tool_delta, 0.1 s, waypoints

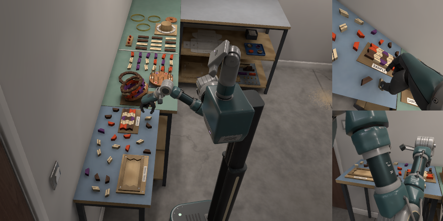R -42 1332 1461, -1 100 0, -99 -1 17, 19, tips 15 23 124, 15 70 125, 6 44 74, -10 40 66, -22 39 60. Base. Camera 1433, 4 67 74, 100 -5 0

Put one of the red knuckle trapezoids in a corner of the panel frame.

R555534525499498548499t500500501i500500500m500500500r500500500l500500500 B500501500
